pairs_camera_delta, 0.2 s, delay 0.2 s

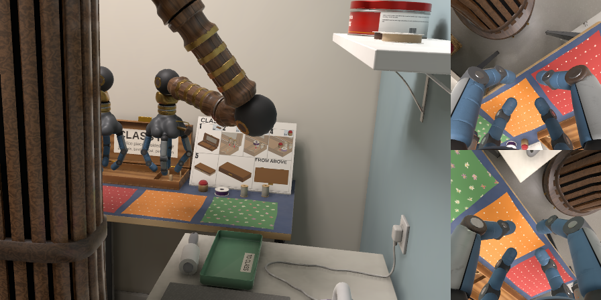R -197 56 1650, -5 97 25, -100 -4 -2, 54, tips 0 -37 179, 37 0 179, 0 37 179, -37 0 179. L -407 48 1647, -4 97 25, -100 -4 -2, 54, tips 0 37 179, 37 0 179, 0 -36 179, -37 0 179. Base. Camera 673, 4 -97 -25

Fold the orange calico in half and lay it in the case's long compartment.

R: position x=+0 y=+0 z=-1 grip=+1 thumb thumb_x=+0 thumb_y=+0 thumb_z=+0 index index_x=+0 index_y=+0 index_z=+0 middle middle_x=+0 middle_y=+0 middle_z=+0 ring ring_x=+0 ring_y=+0 ring_z=+0 | L: position x=+0 y=+0 z=-1 grip=+1 thumb thumb_x=+0 thumb_y=+0 thumb_z=+0 index index_x=+0 index_y=+0 index_z=+0 middle middle_x=+0 middle_y=+0 middle_z=+0 ring ring_x=+0 ring_y=+0 ring_z=+0 | base forward=+85 left=-5 turn_left=-5.3
